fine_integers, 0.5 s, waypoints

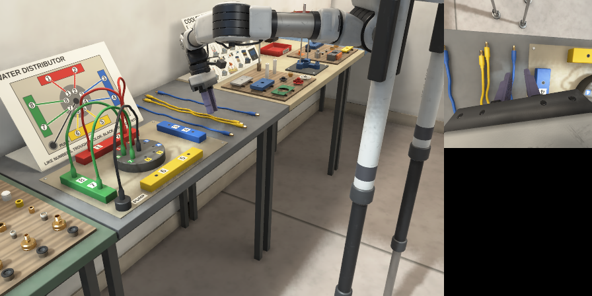R 666 164 85, -37 -1 -93, -44 88 16, 26. Base. Camera -303 1047 641, 64 -61 -47, -70 -72 -2
66619,16412,8515,6691,-26896,-1152,2629,0,0,0

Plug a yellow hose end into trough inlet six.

66357,8292,5886,2609,-23405,1050,2629,9,0,-1
